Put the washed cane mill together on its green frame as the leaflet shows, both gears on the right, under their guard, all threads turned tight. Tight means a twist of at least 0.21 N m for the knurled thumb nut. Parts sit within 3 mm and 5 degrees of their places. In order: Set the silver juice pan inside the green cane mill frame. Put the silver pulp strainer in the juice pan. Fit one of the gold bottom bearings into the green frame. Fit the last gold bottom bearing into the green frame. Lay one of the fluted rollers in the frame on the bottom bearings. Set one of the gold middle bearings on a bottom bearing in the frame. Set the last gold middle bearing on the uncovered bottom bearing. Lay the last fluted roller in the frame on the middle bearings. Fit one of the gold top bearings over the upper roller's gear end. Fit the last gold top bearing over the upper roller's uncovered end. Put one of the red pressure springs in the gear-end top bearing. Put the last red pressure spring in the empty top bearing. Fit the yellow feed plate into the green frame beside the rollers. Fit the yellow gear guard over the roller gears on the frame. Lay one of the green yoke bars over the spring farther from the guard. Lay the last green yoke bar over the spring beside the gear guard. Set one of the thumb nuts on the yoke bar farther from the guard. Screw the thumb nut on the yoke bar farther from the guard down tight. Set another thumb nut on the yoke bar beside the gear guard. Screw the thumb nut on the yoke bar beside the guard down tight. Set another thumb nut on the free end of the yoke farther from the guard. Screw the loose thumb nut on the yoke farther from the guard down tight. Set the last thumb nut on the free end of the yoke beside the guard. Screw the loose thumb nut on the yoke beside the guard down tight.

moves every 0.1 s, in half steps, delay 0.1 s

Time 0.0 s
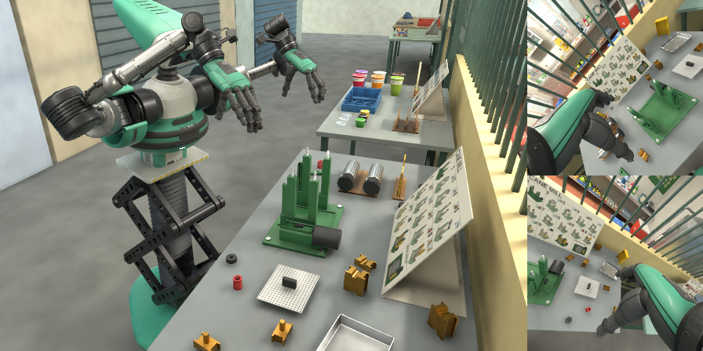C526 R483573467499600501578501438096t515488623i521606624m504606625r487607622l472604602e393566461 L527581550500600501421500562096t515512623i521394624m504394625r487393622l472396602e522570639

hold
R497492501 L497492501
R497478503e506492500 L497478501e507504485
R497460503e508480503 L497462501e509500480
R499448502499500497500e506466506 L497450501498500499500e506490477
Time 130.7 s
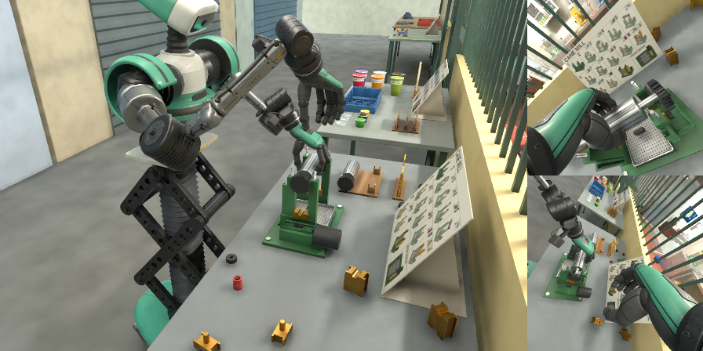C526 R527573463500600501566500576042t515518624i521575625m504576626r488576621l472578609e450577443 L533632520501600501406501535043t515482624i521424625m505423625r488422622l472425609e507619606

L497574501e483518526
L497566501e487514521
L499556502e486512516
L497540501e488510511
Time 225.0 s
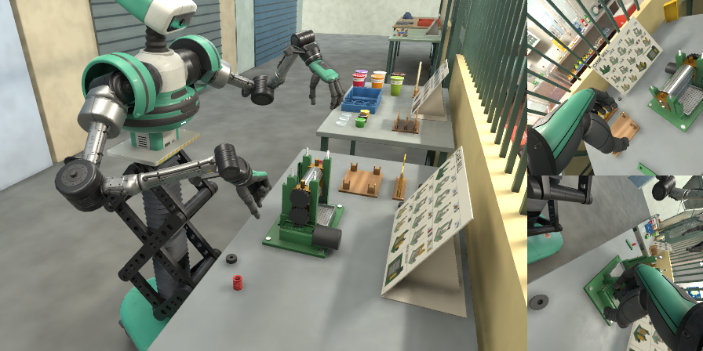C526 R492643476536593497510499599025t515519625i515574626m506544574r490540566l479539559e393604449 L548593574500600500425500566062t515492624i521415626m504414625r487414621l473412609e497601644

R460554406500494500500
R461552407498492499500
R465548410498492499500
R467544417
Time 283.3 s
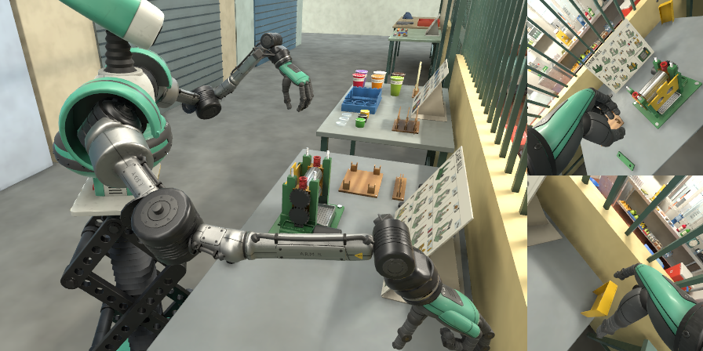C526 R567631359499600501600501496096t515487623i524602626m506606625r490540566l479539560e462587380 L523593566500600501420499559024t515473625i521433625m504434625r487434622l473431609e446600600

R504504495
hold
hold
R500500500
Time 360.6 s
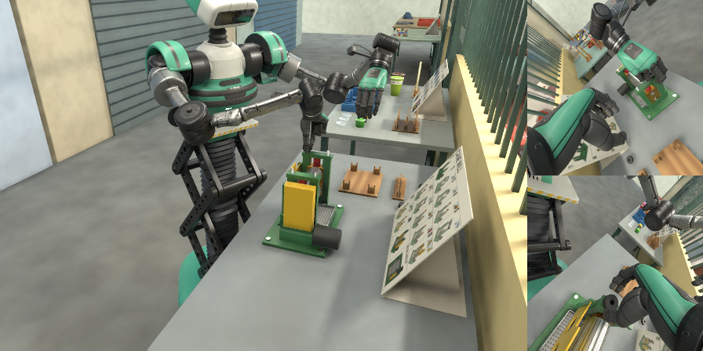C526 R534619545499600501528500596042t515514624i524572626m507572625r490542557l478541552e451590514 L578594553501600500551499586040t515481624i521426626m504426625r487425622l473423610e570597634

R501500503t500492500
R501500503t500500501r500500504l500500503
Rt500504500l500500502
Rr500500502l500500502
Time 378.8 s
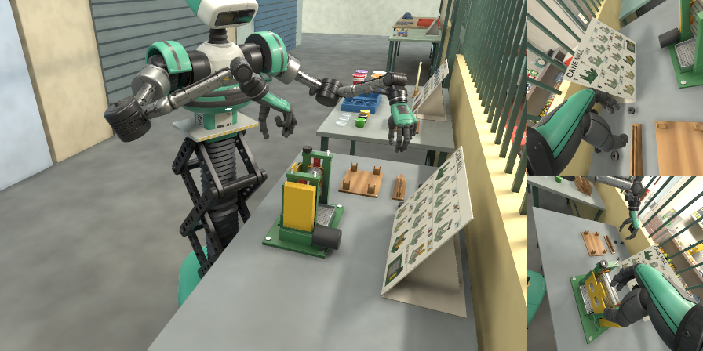C526 R505601521500600501594499534042t515518624i524576626m506576625r490541566l479539559e408584504 L613628565500600501483499599047t515484624i524423625m506422625r490460566l479461559e566605653

R418482437502502501500 L572574524501458498500t499500500i500499500r500500501l500500501
R418482437502502501500 L572572524501458498500t500499500i500499500
R423482441499502502500 L572574524501456498500
R432482446499502502500 L573574522499456497500m500499500
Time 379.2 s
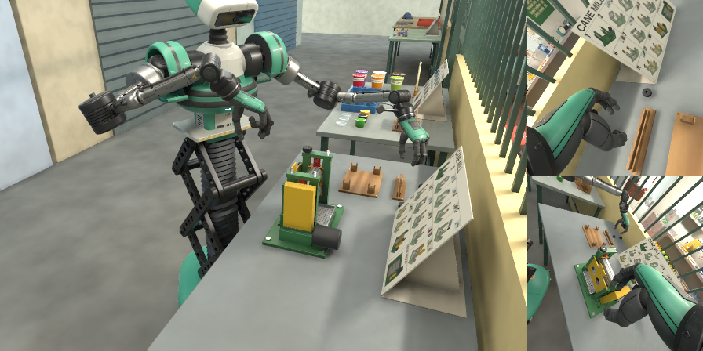C526 R486597506501600501595499532042t515518624i524576626m506576625r490541566l479539559e388579508 L631646571500600502449498586045t515483624i524423625m506423625r490460566l479461560e564609653

R448486459 L571570522499458496500
R465490472501502503500 L563564519501462496500
R482496485 L548548514501472498500t500501500
R494498494 L531532508501482498500
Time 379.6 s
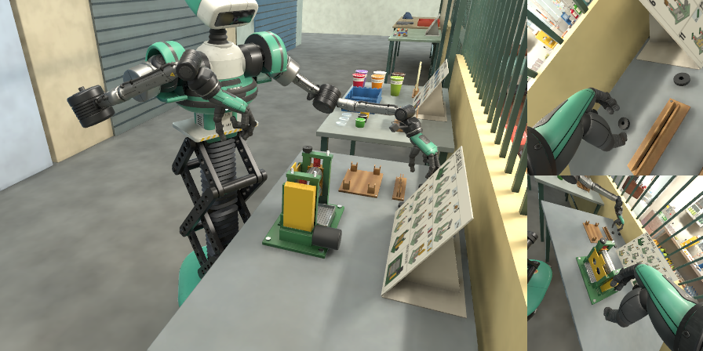C526 R478594499500600501595500531042t515518624i524576626m506576625r490541566l479539559e382577511 L644659576500600502428499570046t515483624i524423625m506422625r490460567l479461560e563611647

L516514503501490498500
L506504502
hold
hold
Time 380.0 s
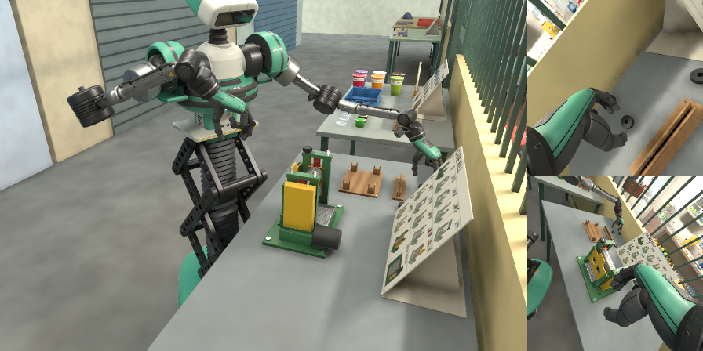C526 R478594499499600501595500531042t515518624i524576626m506576625r490541566l479539559e382577511 L647661577501600502425499566046t515484624i524423625m506422625r490460567l479461560e563611645

L501500498
L501500498500498500500
hold
hold
L497512497498502499500
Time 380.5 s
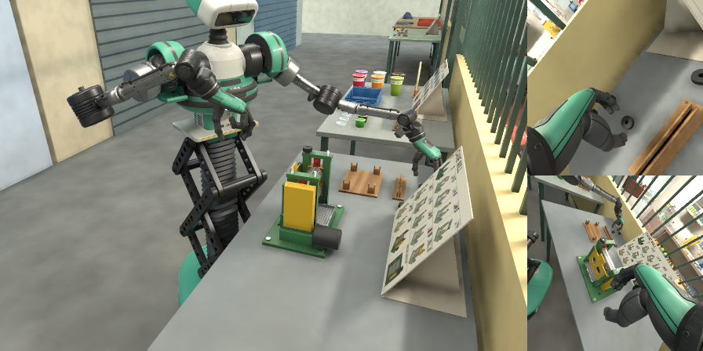C526 R478594499499600501595500531042t515518624i524576626m506576625r490541566l479539559e382577511 L647661576501600502424499566046t515484624i524423625m506422625r490460567l479461560e563611645

L496524492
L498532493498500499500
L499530496
L498528499
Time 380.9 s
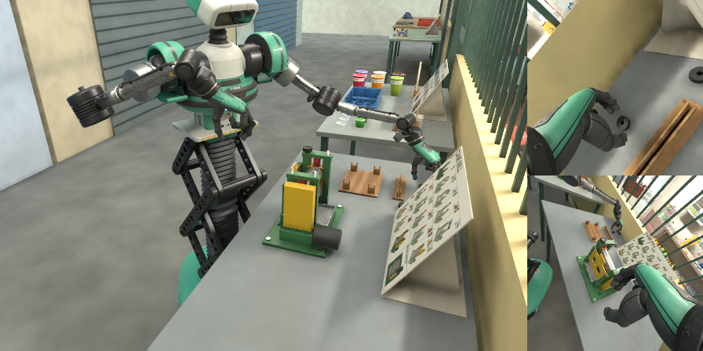C526 R478594499499600501595500531042t515518624i524576626m506576625r490541566l479539559e382577511 L646666575501600501425500566046t515484624i524423625m506422625r490460567l479461560e562612643

L498524499
L499514502
hold
hold
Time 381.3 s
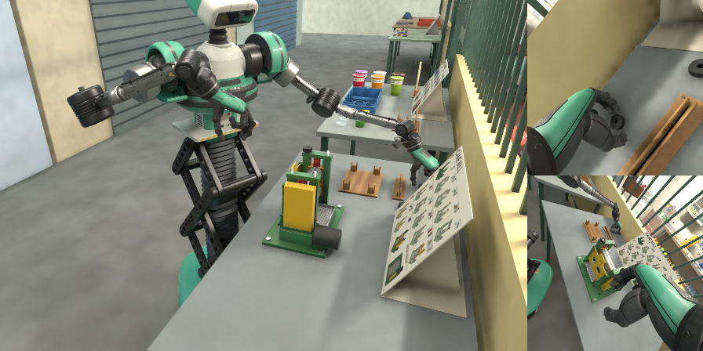C526 R478594499499600501595500531042t515518624i524576626m506576625r490541566l479539559e382577511 L646671575501600501425500566046t515484624i524423625m506422625r490460567l479461560e562613642

L500500500t500497500i500503500m500503500
Lt500495500i500505500m500505500
Lt500495500i500505500
Lt500495500i500505500m500505500
Lt500496500i500505500m500505500
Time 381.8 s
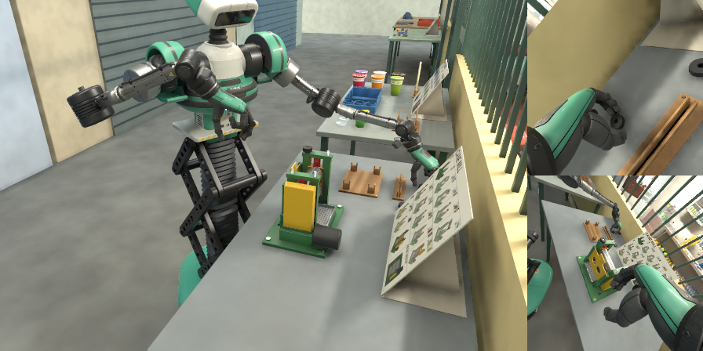C526 R478594499499600501595500531042t515518624i524576626m506576625r490541566l479539559e382577511 L646671575501600501425501566037t515479624i524428625m506427625r490460567l479461560e562613642

Lt500496500i500505500m500505500
Lt500496500i500505500m500505500
Lt500496500i500505500m500505500
Lt500495500i500505500m500505500
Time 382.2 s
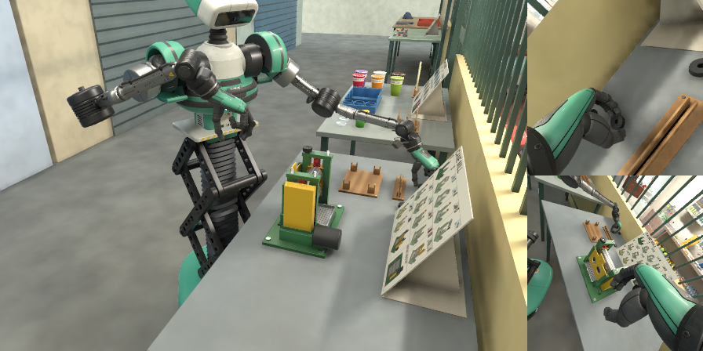C526 R478594499499600501595500531042t515518624i524576626m506576625r490541566l479539559e382577511 L646671575501600501425501566028t515475624i524433625m506432625r490460567l479461560e562613642

Lt500498500i500505500m500501500
Lt500500499i500506500m500499500
Lt500494498i500502499m500503499r500500499l500500499
Lt501487497i499503498m500506498r500500497l500500497
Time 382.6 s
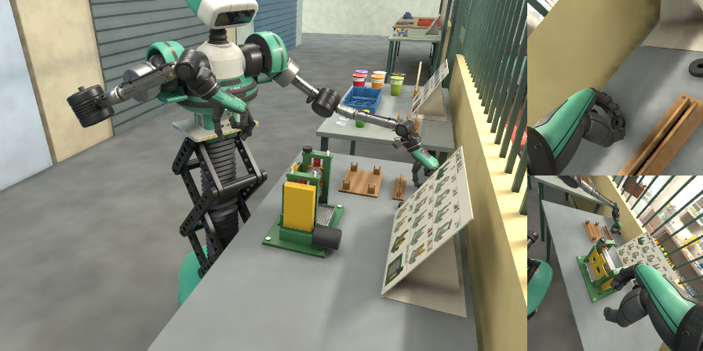C526 R478594499499600501595500531042t515518624i524576626m506576625r490541566l479539559e382577511 L646671575501600501425501566024t515475625i524438626m506434626r490460567l479461560e562613642

Lt501489498m500505498l501500497
Lt501490498i499504499r500500497
Lt501490498m499505498r500500497l501499497
Lr500500497
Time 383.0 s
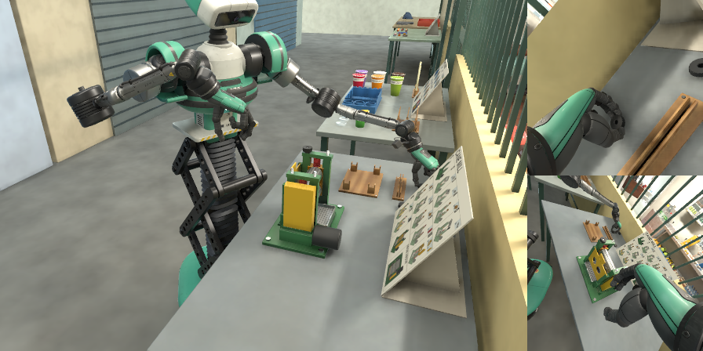C526 R478594499499600501595500531042t515518624i524576626m506576625r490541566l479539559e382577511 L646671575501600501425501566022t515473624i524437625m507435625r490460563l479461557e562613642

Lr500500497
Lr500500497l500500498
L500496500
L501482498i499505498r500499497l500500498
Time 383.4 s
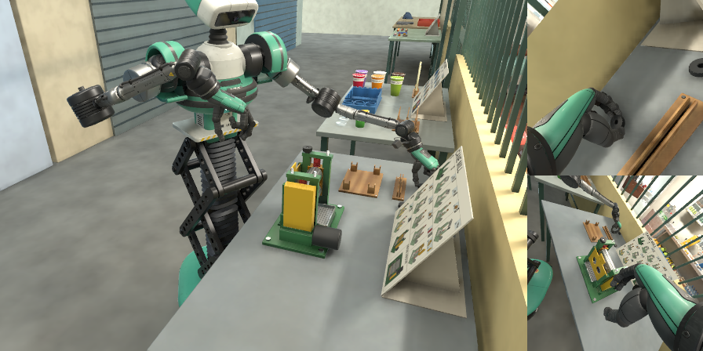C526 R478594499499600501595500531042t515518624i524576626m506576625r490541566l479539559e382577511 L646671575501600501425501566021t515472624i524437626m506435625r490460560l479460554e562613642

L498462493500502500500
L494446475500508500500
L485436457500514500500r499499499l500499499
L471428442500518500500
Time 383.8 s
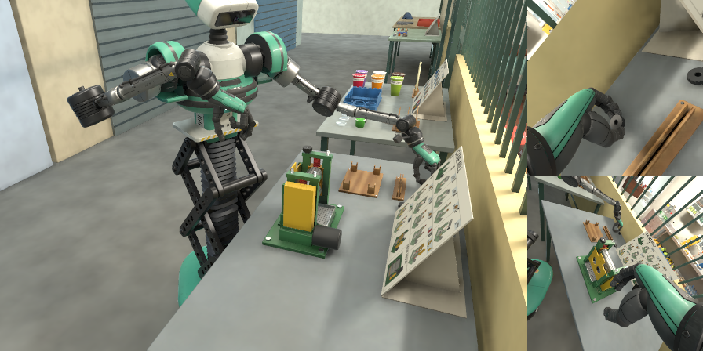C526 R478594499499600501595500531042t515518624i524576626m506576625r490541566l479539559e382577511 L645662572501600501427501569021t515472624i523437625m506435625r490459557l479460552e563611642

L458426435499522502500
L446428435499522502500r500499499l500499499
L438430439500520500500t501488497m500506498
L429436442500518500500t501487497i499506499m500507498r500499499
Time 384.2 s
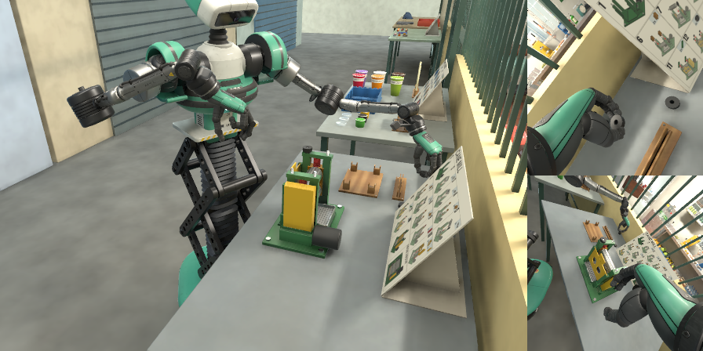C526 R478594499499600501595500531042t515518624i524576626m506576625r490541566l479539559e382577511 L635647558501600500439501579021t515472624i523437625m506435625r490458556l478458551e564609639

L423440445499518502500t501486496i499507498
L418446447499518502500
L414450448499518502500
L411454449499516502500m500508497
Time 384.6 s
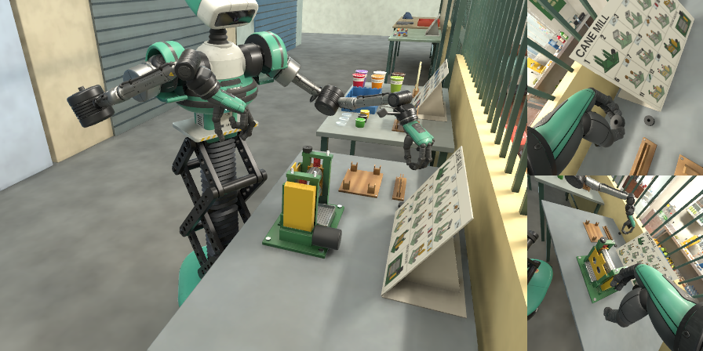C526 R478594499499600501595500531042t515518624i524576626m506576625r490541566l479539559e382577511 L621636548502600500448501586021t515472624i523438625m506435625r490457556l478458551e564609637

L410458449500514500500
L407460450500514500500
L407462450501514503500
L407466450501514503500
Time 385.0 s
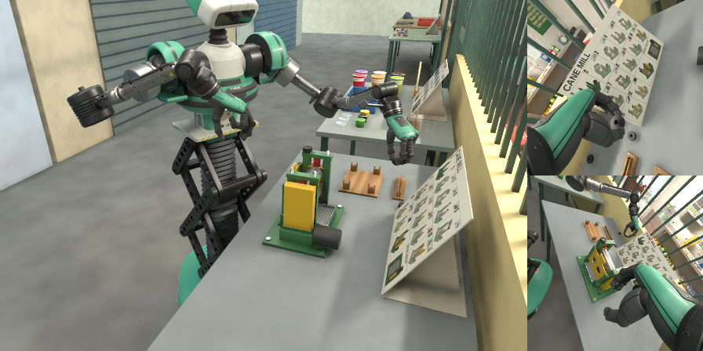C526 R478594499499600501595500531042t515518624i524576626m506576625r490541566l479539559e382577511 L602627537502600500458501591021t515472624i523438625m506435625r490457556l478458551e562610632

L405468449500514500500
L405470449500512500500e488494460
L405470449499512502500
L405472449499512502500
